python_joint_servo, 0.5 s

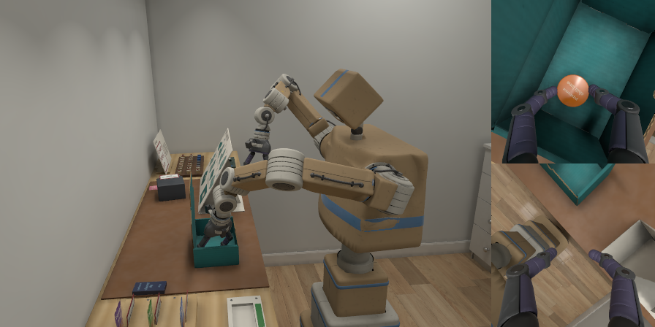R joints 147 39 -113 129 -61 31 -130, 332 -197 188, 18 19 -97, 71 -70 -1, 50, tips 0 -34 146, 0 33 147. L joints 112 6 -126 79 -36 19 -159, 506 42 27, 19 -34 -92, -88 -48 0, 47, tips 0 32 146, 0 -32 147. Torso joints 462. Base. Camera 486 1202 693, -8 -95 -30, -100 9 -3
right.servo_j([2.574, 0.676, -1.974, 2.248, -1.060, 0.535, -2.273])
right.gripper.move(0.050)
right.move_thumb(0.000, -0.034, 0.146)
right.move_index(0.000, 0.033, 0.147)
left.servo_j([1.949, 0.107, -2.195, 1.376, -0.636, 0.326, -2.775])
left.gripper.move(0.047)
left.move_thumb(0.000, 0.032, 0.146)
left.move_index(0.000, -0.032, 0.147)
torso.move(0.462)
base.move(0.000, 0.000, 0.000)

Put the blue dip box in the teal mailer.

right.servo_j([2.575, 0.676, -1.974, 2.249, -1.060, 0.536, -2.272])
left.servo_j([2.058, 0.117, -2.158, 1.385, -0.693, 0.418, -2.753])
left.gripper.move(0.066)
left.move_thumb(0.000, 0.042, 0.146)
left.move_index(0.000, -0.041, 0.147)
